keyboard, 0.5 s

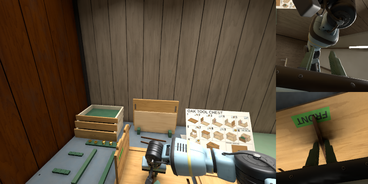R 80 580 423, 4 96 27, -99 0 15, 16. L 74 410 245, 78 -47 41, -51 -86 -1, 38. Base. Head -4 17. Camera 618, 0 29 96, 100 0 0

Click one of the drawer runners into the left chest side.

R> a1 r4 w2
